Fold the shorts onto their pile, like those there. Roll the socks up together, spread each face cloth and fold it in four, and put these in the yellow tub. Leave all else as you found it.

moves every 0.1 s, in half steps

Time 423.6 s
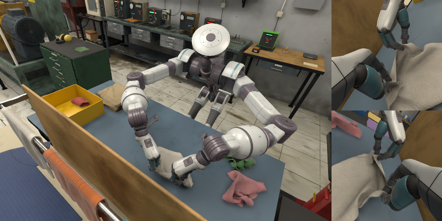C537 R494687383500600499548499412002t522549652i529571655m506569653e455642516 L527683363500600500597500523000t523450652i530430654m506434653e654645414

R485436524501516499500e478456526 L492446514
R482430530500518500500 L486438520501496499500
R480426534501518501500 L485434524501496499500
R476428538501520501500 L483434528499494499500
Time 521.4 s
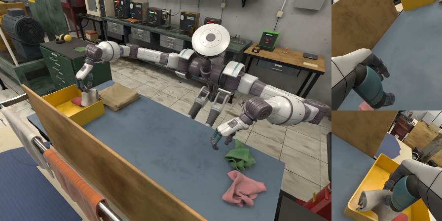C537 R374657505500600500440500420003t516548651i530570654m506572655e431630630 L580663402500600500595500532047t521475653i530409655m506409654e710635441

R497506497504500499500
R496512493508500494500
R493522487514500489500
R490528485518500487500e487486448
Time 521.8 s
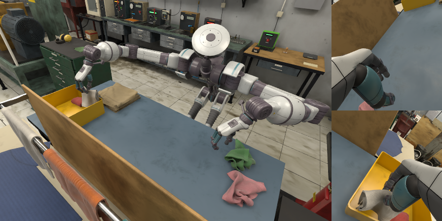C537 R373659504504600505441506420003t516548651i530570654m506572655e430629626 L580663402500600500595500532047t521475653i530409655m506409654e710635441

R489532483520500486500
R487530482518500487500
R487532482517500489500
R486532480514500491500
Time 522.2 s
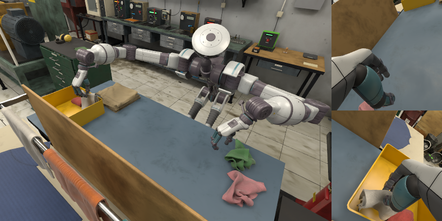C537 R371666501514598517442522421003t516547652i530569654m506572655e428628614 L580663402500600500595500532047t521475653i530409655m506409654e710634442

R486532480513500493500
R484530479513500493500
R484528476510500493500
R484526476508500494500
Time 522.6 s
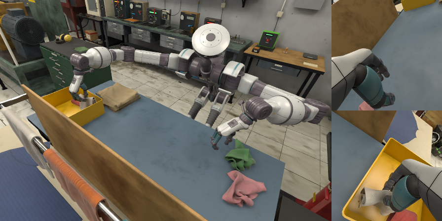C537 R368672497519595525444532424003t516547652i530569653m506572654e426628603 L580663402500600500595500532047t521475653i530409655m506409654e710634442

R483526478507502496500
R483526478507500496500
R483528478
R484528479503500500500e498500462
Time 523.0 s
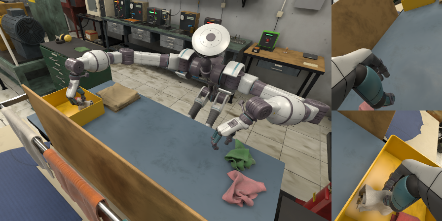C537 R365677493523593529445537425003t516547652i530569653m506571654e426629594 L580663402500600500595500532047t521475653i530409655m506409654e710634442

R484528479
R484526479
R484528479
R484528479
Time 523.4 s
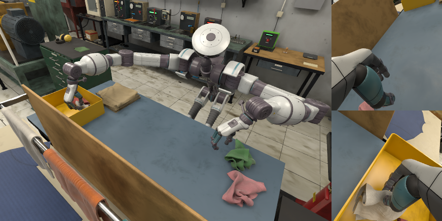C537 R362682489523593530445537425003t516547652i530569653m506571654e426630587 L580663402500600500595500532047t521475653i530409655m506409654e710634442

R486528480
R486526480
R484526482
R484528479
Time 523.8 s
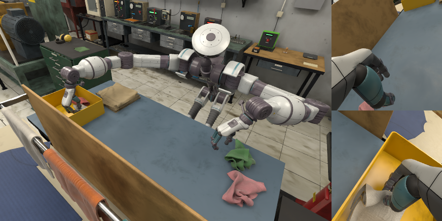C537 R359688485522593530445537425003t516547652i530569653m506571654e426632581 L580663402500600500595500532047t521475653i530409655m506409654e710634442

R484528479
R484526479
R487524482497500503500
R490520485496500504500
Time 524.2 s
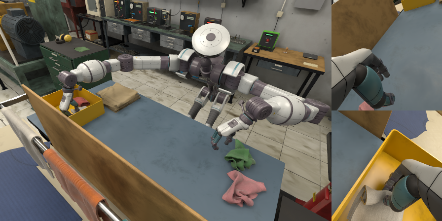C537 R356694481522593529445537425003t516547652i530569653m506571654e427635574 L580663402500600500595500532047t521475653i530409655m506409654e710634442

R493514490
R493508493497500503500
hold
R499502499
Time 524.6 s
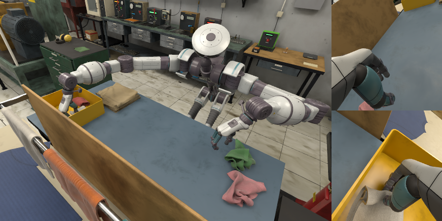C537 R355696479521594527444534424003t516547652i530569653m506571654e428636573 L580663402500600500595500532047t521475653i530409655m506409654e710634442

hold
hold
R500500500492500506500t508524491i500485494m500490496
R500500500486500511500t506513497i500493498m500495498e492500557
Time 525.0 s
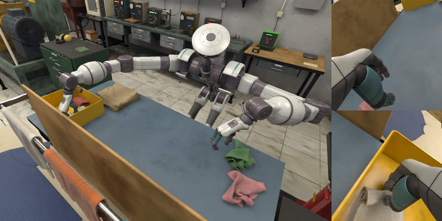C537 R355696478519595526444532424003t516547652i530569653m506572655e427636575 L580663402500600500595500532047t521475653i530409655m506409654e710634442

R499500504480502514500t505499500i500503500m500502499
R499498501480500514500t505496502i499503501m500501500
R499498499482500513500t505492501i499506500m500504499
R500500497483500511500t504495501i499503501m500502500
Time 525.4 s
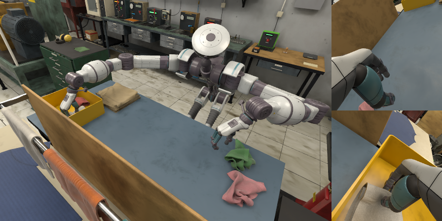C537 R354695478509599512441515421014t521541653i530575654m506576654e426637587 L580663402500600500595500532047t521475653i530409655m506409654e710635442

R500502497485500510500t503493500i500506500m500504500
R497500500487500507500t502496500i500501500m500501500
R497498497489500506500t501493500i500503500m500504500
R496498496492500506500t500496500i500501500m500501500
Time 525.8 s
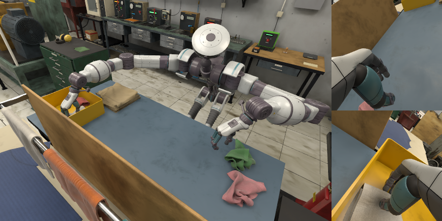C537 R353695477503600504441505420024t523534653i530579655m506579655e426639594 L580663402500600500595500532047t521475653i530409655m506409654e710635442

R497500494493500504500t499494500i500504500m500504500
R497500494493500504500t499497500i500502500m500502500
R497502497494500506500t499494499i500505500m500505500
R496500496496500504500t499497499i500502500m500502500
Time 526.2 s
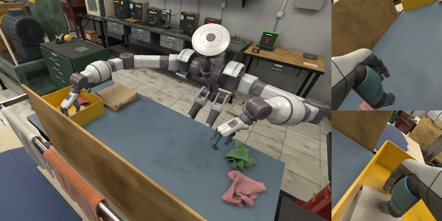C537 R353695476500600500441500419032t522530653i530582655m506582655e426640596 L580663402500600500595500532047t521475653i530409655m506409654e710635442

R496500496494500503500t499495499i500505500m500505500
R496498496494500503500t499497500i500503500m500503500
R496500496496502504500t499495500i500506500m500506500
R497498494496500504500t500492500i500507500m500507500
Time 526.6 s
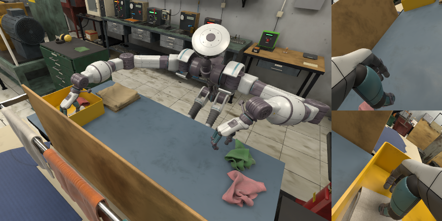C537 R351695475497600497440496420045t521524653i530589655m506589655e426640597 L580663402500600500595500532047t521475653i530409655m506409654e710635442

R499500496t500493500
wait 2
Rt500500501
Rt500501501
R500496500t500502501
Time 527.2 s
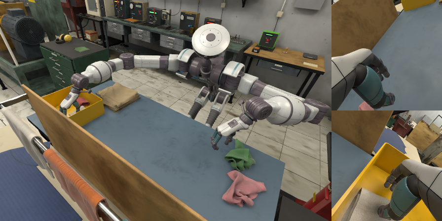C537 R351695475497600496441495420053t521519653i530593655m506593655e426640597 L580663402500600500595500532047t521475653i530409655m506409654e710635442

R500488500t500502500e500488500
R500478500t500502500
R501468501t500502500
R503464503t500502500
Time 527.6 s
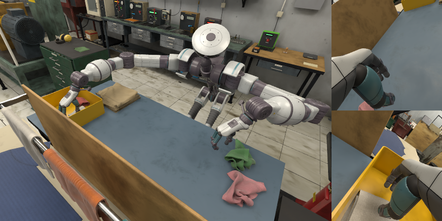C537 R352690475497600496441495420051t521521653i530593655m506593655e426638598 L580663402500600500595500532047t521475653i530409655m506409654e710634442

R503458503
R506454508503500497500
R510452513504500496500
R519450524511500491500
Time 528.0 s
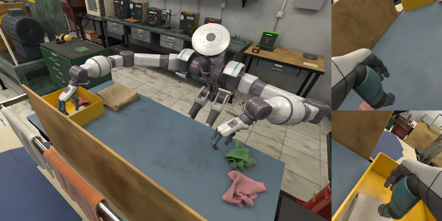C537 R353681477498600498441497420050t521522653i530593655m506593655e426636598 L580663402500600500595500532047t521475653i530409655m506409654e710634442

R529450534520500486500
R537448542524500481500e500460492
R543450545525500480500
R541450546524500481500t500501500
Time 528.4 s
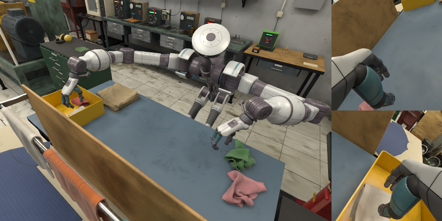C537 R360672485508599511441514420050t521522653i530593655m506593655e426629599 L580663402500600500595500532047t521475653i530409655m506409654e710634442

R540454542521500484500
R537458539518500487500i500499500m500499500
R537460534514500489500t500501500
R534462531511500491500t500502500i500498500
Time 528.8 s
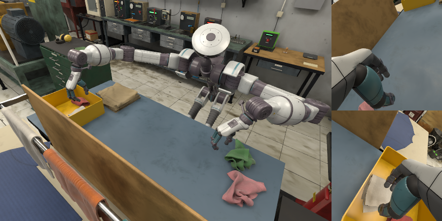C537 R369662494518596523443529423048t522523653i530592655m506592655e426625600 L580663402500600500595500532047t521475653i530409655m506409654e710634442

R530468527510500493500t500501500i500499500m500499500
R523476520e500484508
R516484513504500496500
R510490507
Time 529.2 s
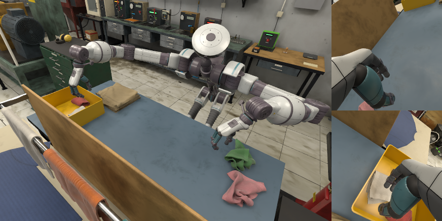C537 R373658498520594527443533424047t522524653i530591655m506591655e427623602 L580663402500600500595500532047t521475653i530409655m506409654e710634442

R506496503
hold
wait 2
R520498494500498500500 L511500497
R540494488499494501500 L525500491501498499500
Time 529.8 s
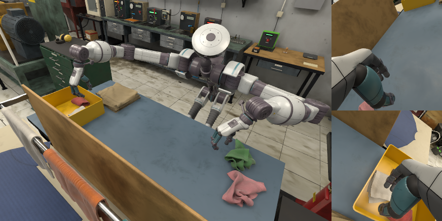C537 R374657498521594527444534424047t522524653i530591655m506591655e427622603 L580663402500600500595500532047t521475653i530409655m506409654e711634442

R566490481497492503500 L542500486503494497500
R583488478494490503500e500500523 L551500483501494496500
R599488474494490503500e504498524 L556500480501494496500
R604486471494488503500e503496520 L558500481501494496500
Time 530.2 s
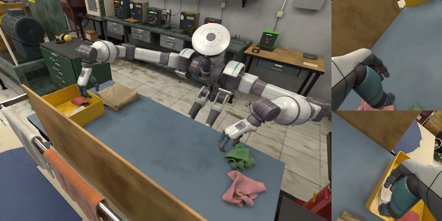C537 R387656494517595526448531421047t522524653i530591655m506591655e427622607 L588663399502600501594498535047t521475653i530409655m506409654e716634446

R609490469494486503500e501498510 L558500481501492496500
R609490469494486500500e500498503 L554498483500494497500
R607496471494486500500e500500500 L549500484501494496500
R607496471496486501500e500496494 L545500488
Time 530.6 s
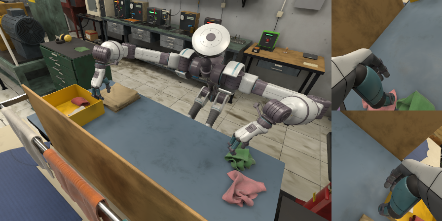C537 R411654487512597523456526414047t522524653i530591655m506591655e427622608 L601663395504600502592496539047t521475653i530409655m506409654e721634452

R607500471497486500500e500494489 L541502490501496496500
R609500469497484500500 L537500491
R609500469496484499500 L535500493501496496500
R609502469496484499500 L535500493
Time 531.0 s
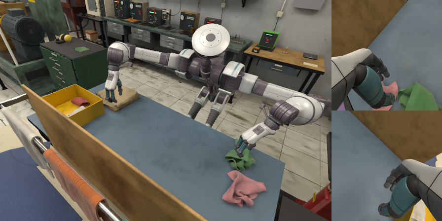C537 R430654482508597522463523410047t522524653i530591655m506591655e427621605 L608663393506600503591494541047t521475653i530409655m506409654e724634456

R607504471496482499500e500492466 L534500494501496496500
R609504469497482500500e500488463 L531500494
R609502469497482500500e500488460 L530502496501496499500
R607504471497482500500e500494455 L530504496501498499500
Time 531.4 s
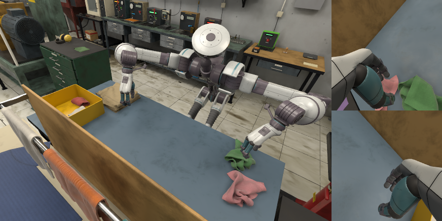C537 R455654475504598520476521405047t522524653i530591655m506591655e427620598 L615663392508600504590491544047t521475653i530409655m506409654e727634459

R607504471496482499500e502492449 L528502494501498496500
R609504469497482497500e502494443 L527500496501498496500
R607506471499482499500e505490438 L527502496
R609504469497482500500e507488436 L527502496501496499500
